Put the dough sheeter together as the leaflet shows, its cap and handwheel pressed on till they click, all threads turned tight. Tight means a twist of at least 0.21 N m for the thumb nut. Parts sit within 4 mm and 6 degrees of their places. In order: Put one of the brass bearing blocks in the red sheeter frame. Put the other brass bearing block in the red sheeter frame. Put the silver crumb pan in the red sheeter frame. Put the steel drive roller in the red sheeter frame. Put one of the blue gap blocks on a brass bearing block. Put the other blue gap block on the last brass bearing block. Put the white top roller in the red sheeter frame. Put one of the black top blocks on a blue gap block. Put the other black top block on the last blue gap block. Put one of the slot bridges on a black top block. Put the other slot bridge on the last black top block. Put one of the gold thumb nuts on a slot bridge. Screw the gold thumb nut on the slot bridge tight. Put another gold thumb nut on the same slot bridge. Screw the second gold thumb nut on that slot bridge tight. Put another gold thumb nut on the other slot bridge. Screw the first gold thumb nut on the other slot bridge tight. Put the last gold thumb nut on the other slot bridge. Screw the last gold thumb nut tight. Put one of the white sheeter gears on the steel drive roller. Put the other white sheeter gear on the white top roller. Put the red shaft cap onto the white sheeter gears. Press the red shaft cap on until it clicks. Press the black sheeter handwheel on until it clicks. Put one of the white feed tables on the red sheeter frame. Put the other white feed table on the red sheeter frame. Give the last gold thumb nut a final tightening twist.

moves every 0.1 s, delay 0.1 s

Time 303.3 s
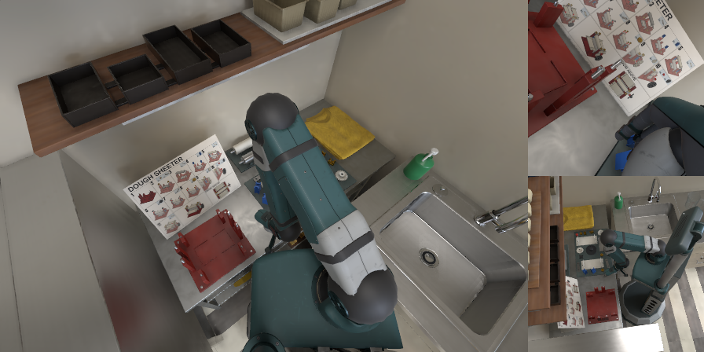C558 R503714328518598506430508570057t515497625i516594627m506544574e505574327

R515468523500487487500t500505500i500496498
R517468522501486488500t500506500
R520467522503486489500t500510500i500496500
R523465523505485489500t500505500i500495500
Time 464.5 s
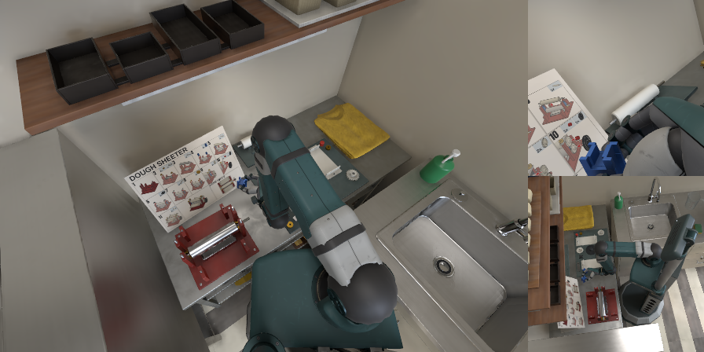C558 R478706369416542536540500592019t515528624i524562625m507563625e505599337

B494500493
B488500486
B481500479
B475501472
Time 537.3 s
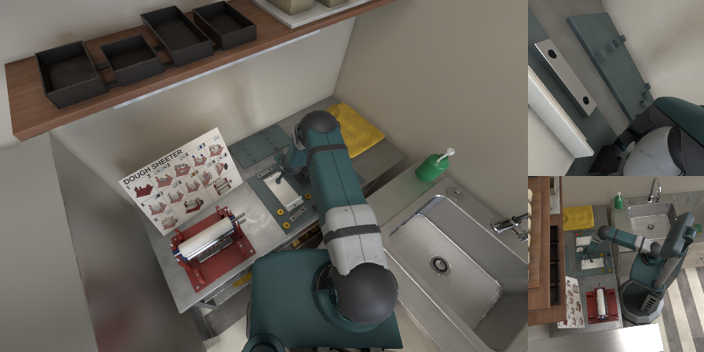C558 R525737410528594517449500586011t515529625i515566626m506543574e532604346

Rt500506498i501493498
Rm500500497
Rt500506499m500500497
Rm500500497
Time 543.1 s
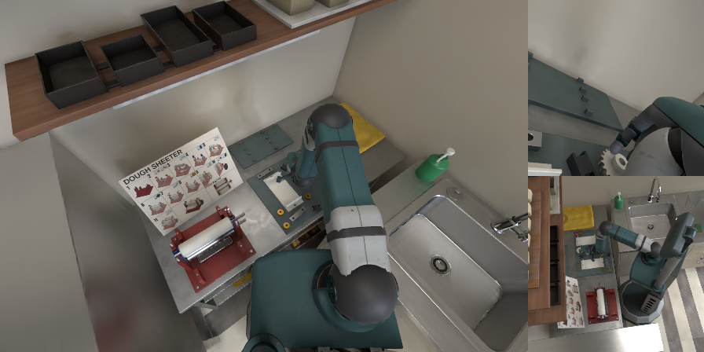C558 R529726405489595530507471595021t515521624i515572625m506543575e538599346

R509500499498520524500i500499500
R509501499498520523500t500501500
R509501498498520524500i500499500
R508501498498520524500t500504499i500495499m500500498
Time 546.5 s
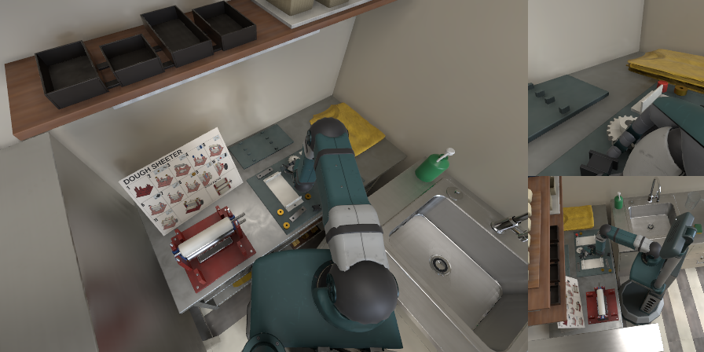C558 R528736409450578538560500580010t515528625i516562625m507544568e540611347

R496480495500499500500
R486474485500497500500
R475477475500494500500
R467487467500492500500
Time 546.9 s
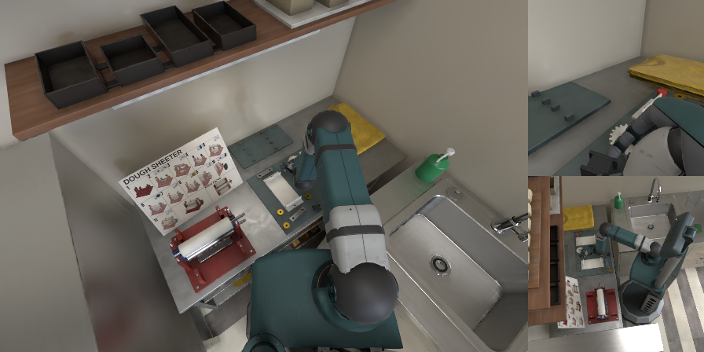C558 R525729406450578537559500581010t515528625i516562625m507544566e538603346

R463496462500491500500
R462500460500491500500
R463501458499491500500
R464500457499490500500
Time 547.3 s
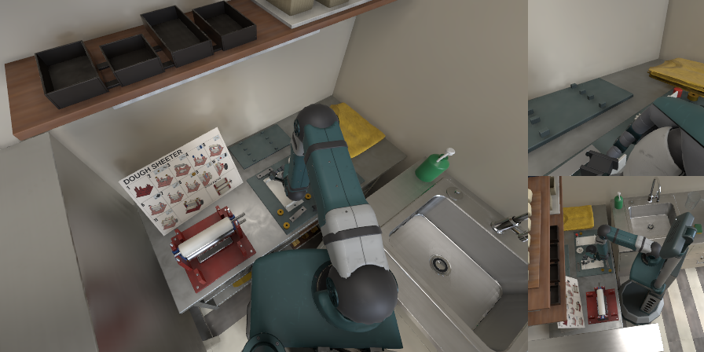C558 R511725390446579530548499587010t515528625i516562625m507544566e528598344

R467500456500490501500
R469500454500490501500
R471502452500490501500
R473505451500489500500
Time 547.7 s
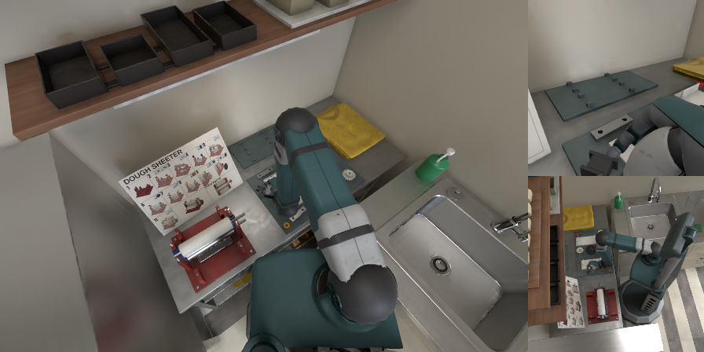C558 R497725370442579522535500594010t515528625i515562625m507544566e516598342

R478514459500491500500
R485527473500494501500
R491531486500497501500
R496525494499498500500
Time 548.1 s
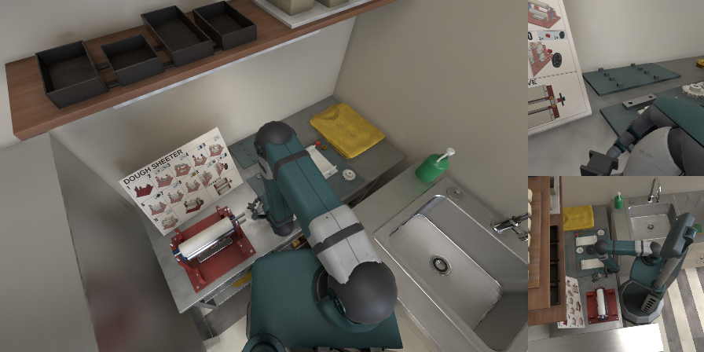C558 R489732353440578515523500597010t515528625i515562625m507544566e506608339

R499514498
R500505500500500500500
hold
hold
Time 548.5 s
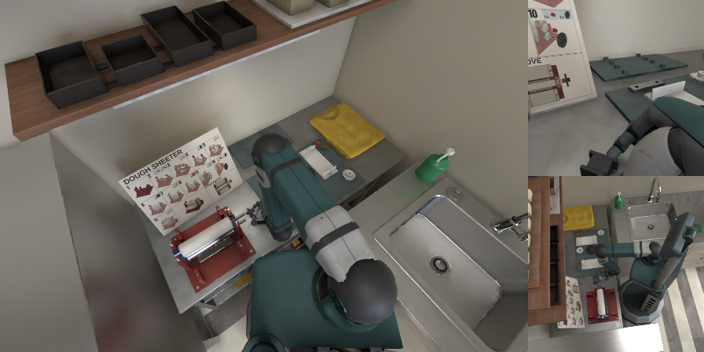C558 R487739352439578513522500598010t515528625i516562625m507544566e504615338

hold
R500501500501501502500
R501502499502505508500
R502503498504508515500
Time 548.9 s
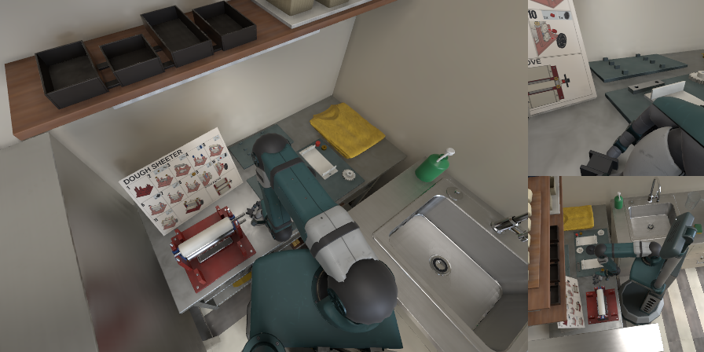C558 R487739352438578514522500598010t515528625i515562625m507544566e504616338

R503504498506509518500
R503504498506509519500
R502504498507508520500
R502505498507506519500
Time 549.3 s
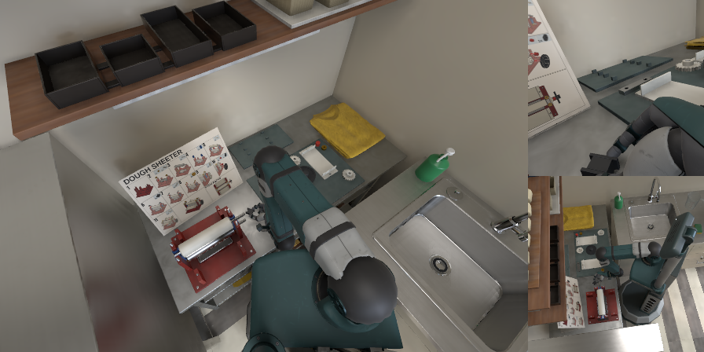C558 R487739351424559528534500594010t515528625i515562625m507544566e505628337

R502503499505503511500
R501501500502501504500t501507498i501494499
hold
hold
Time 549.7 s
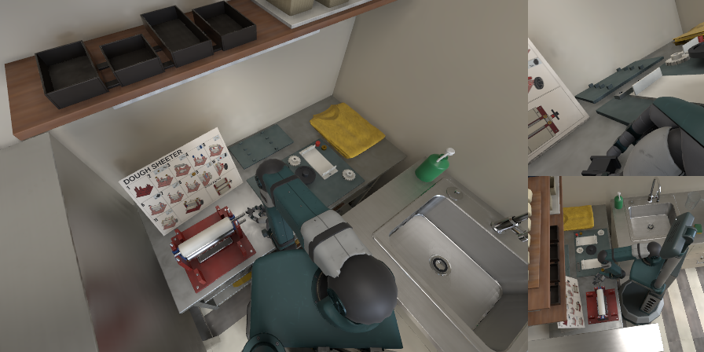C558 R488740351417543536539500592010t516528625i516562626m507544566e506638335

R501492500
R500481501
R496467508
R492456515
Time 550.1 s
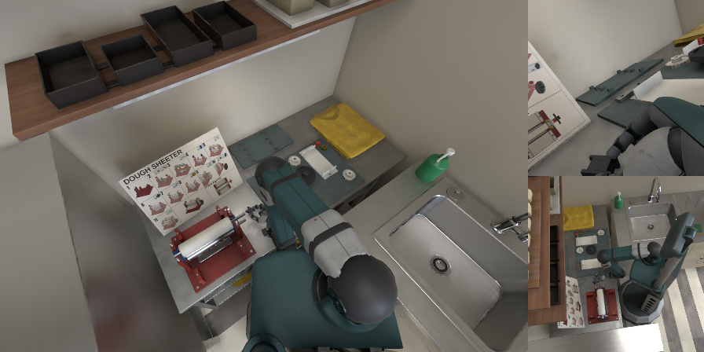C558 R488736351417543536540500592010t516529624i516563626m507544566e506635336

R488453523
R485455528
R483456530
R484459529
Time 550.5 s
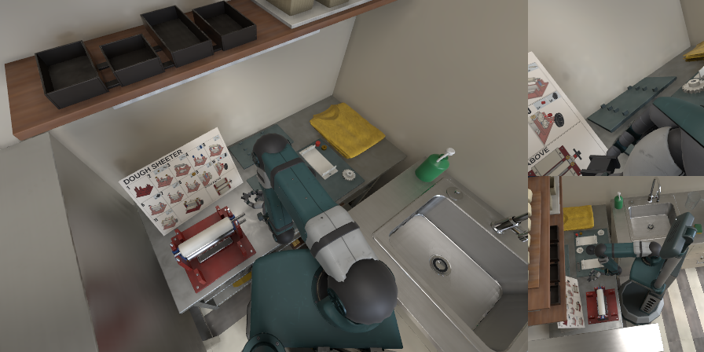C558 R483717361417543536539500592010t516529624i516563626m507544566e505612338

R491475517
R497491506
hold
hold
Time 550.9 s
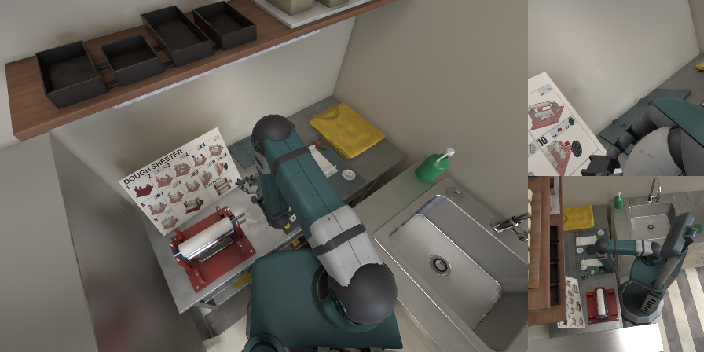C558 R479705369417543535539500592010t516529624i516563626m507544566e505599337

hold
hold
B499500498
B494500493
B487500486
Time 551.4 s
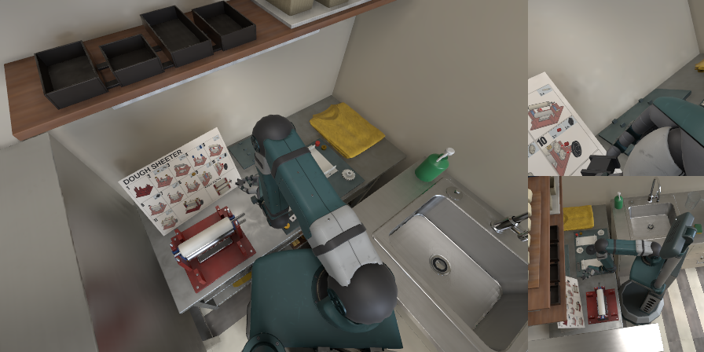C558 R479705368417543535539500592010t516529624i516563626m507544566e505599337

B480500478
B473501471
R501499500 B467501463
B462501458
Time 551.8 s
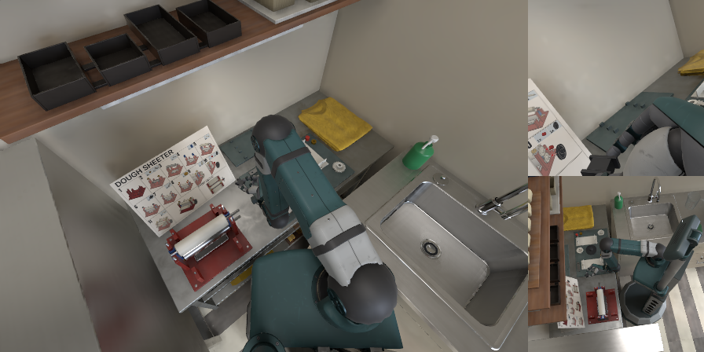C558 R479706368417543535539500592010t516529624i516563626m507544566e504599338

B456502452
R501500499 B450503445
B445503440
B441503437
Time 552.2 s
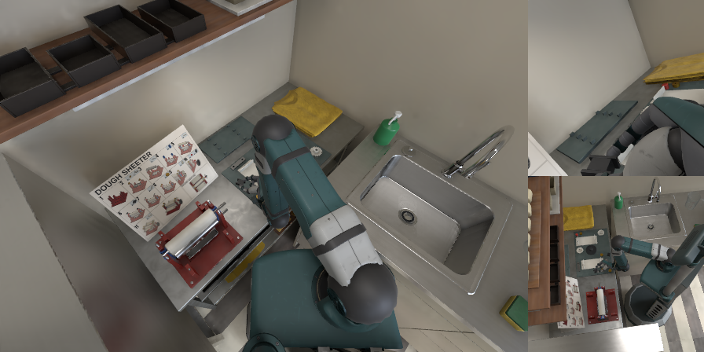C558 R479706368417543536539500592010t516529624i516563626m507544566e503599339

B439504433
B435505428
B432505426
B430505425
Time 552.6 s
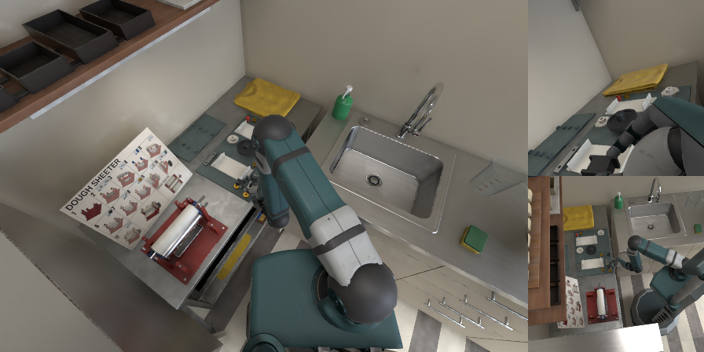C558 R479706368417543536539500592010t516529624i516563626m507544566e503599339

R500499499 B429505423
B428505422
B428506422
B428506422
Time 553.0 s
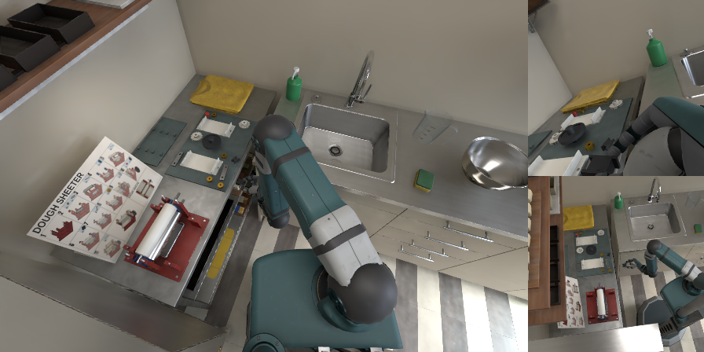C558 R479705369417543536539500592010t516529624i516563626m507544566e502599340

B429505425
B431505427
Rt499507498 B434505428
B437505431
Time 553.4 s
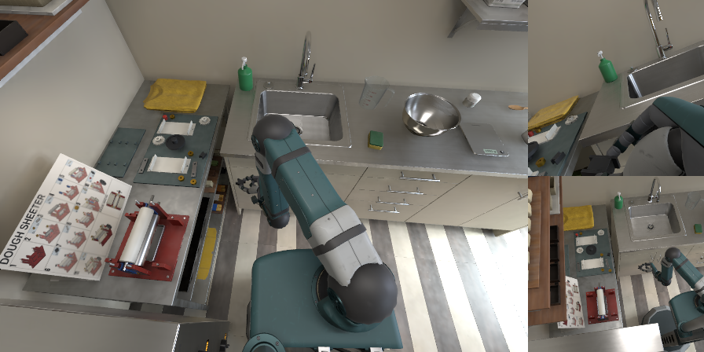C558 R479705369417543536539500592010t516529624i516563626m507544566e503599340

B441504437
B445504441
B450504446
B455503452
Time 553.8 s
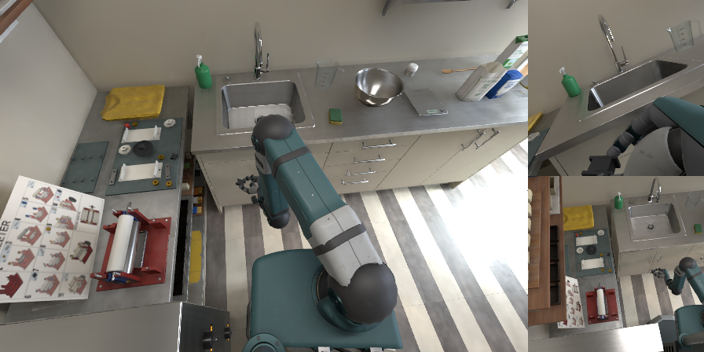C558 R479705369417543536539500592010t514529624i516563626m507544566e503599339

B460503460
B466502465
Rt502506499 B472502472
R499500501 B479501481
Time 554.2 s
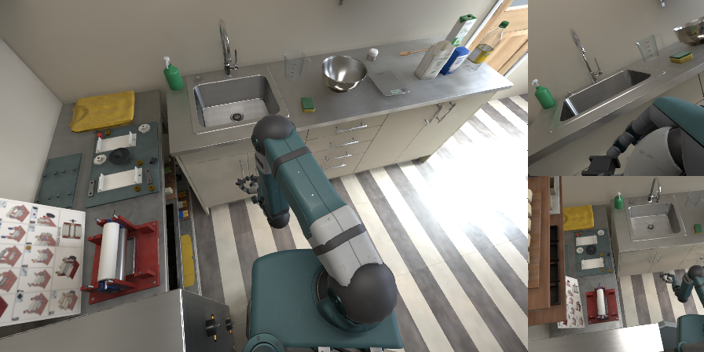C558 R479705369417543536540500592010t514529624i516563626m507544566e504599339

R499501501 B485501488
B492501494
hold
R500500501
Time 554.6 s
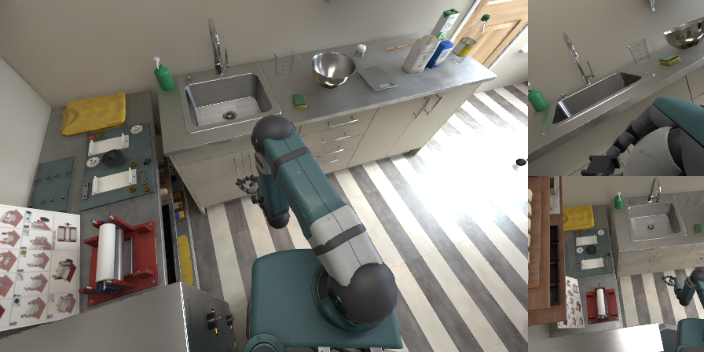C558 R479705369417543536539500592010t515529624i516563626m507544566e505599338

hold
hold
hold
hold
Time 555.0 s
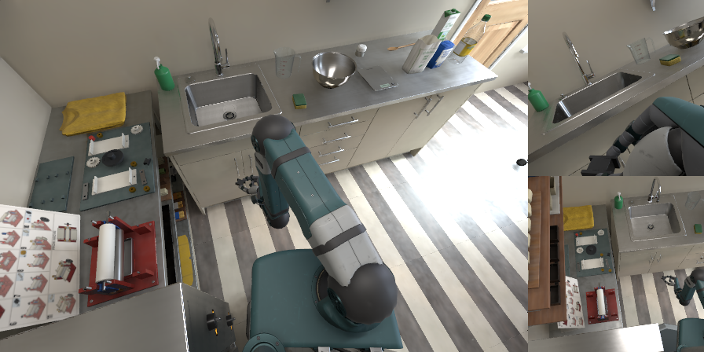C558 R479705369417543536539500592010t515529624i516563626m507544566e505599337

hold
hold
hold
R478497501500495500500 B500500500
R455494502500491500500
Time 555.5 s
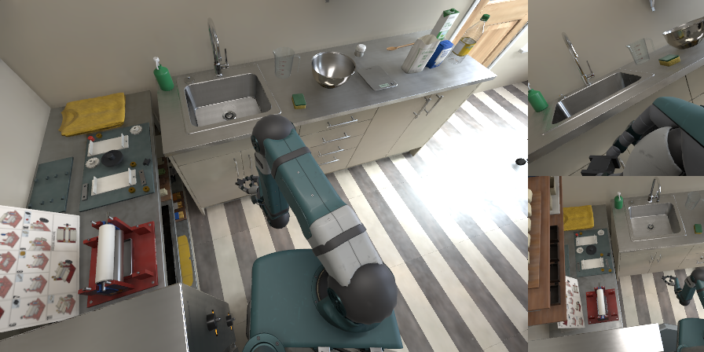C558 R479705369417543536539500592010t515529624i516563626m507544566e505599337

R444493502500490500500
R445492501499490500500
R446492500499490500500
R446492498500491500500
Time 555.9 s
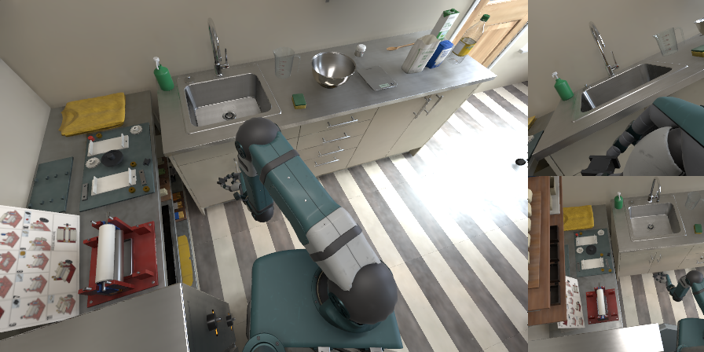C558 R457703369413543524526500596010t515529624i516563626m507544566e496595330

R446493495500491500500
R446493492500491500500
R447493490500491500500
R447493488499491500500
